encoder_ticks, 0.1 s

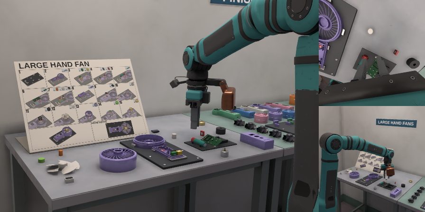R joints -11 1 109 0 70 127, 636 116 63, 0 0 -100, 90 -44 -1, 28. Camera -556 429 373, 97 -15 -20, -15 -99 2
1919,2058,3290,2050,2845,3498,28

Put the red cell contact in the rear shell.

1965,2111,3235,2046,2843,3640,28
